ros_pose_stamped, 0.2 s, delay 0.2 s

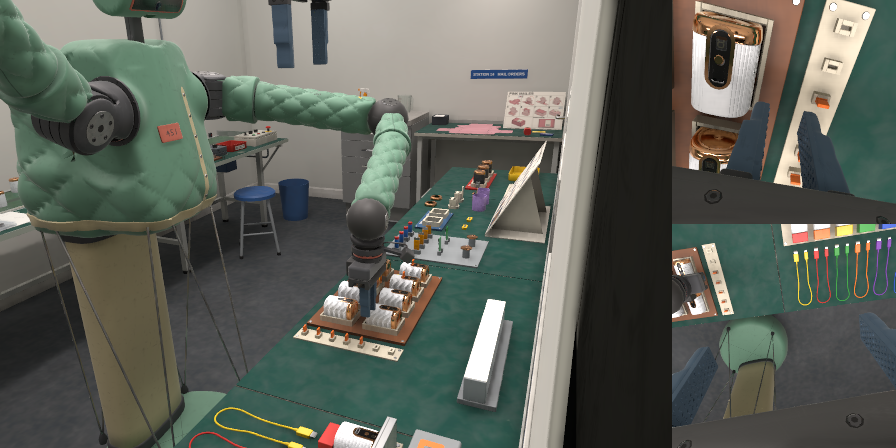R 675 -401 615, 0 0 -100, 0 -100 0, 110. L 679 -119 80, 0 0 -100, -8 -100 0, 24. Camera 958 -1064 624, -33 89 -33, 94 34 -3
right_pose: {position: {x: 0.6754, y: -0.4011, z: 0.6153}, orientation: {x: -1.000, y: 0.000, z: 0.001, w: 0.001}}
right_gripper: {position: 0.1100}
left_pose: {position: {x: 0.6793, y: -0.1192, z: 0.0800}, orientation: {x: -0.999, y: 0.042, z: 0.002, w: 0.001}}
left_gripper: {position: 0.0237}

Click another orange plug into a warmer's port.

right_pose: {position: {x: 0.6758, y: -0.4013, z: 0.6150}, orientation: {x: -1.000, y: -0.001, z: 0.001, w: 0.001}}
left_pose: {position: {x: 0.6731, y: -0.1575, z: 0.0542}, orientation: {x: -0.999, y: 0.042, z: 0.001, w: 0.000}}
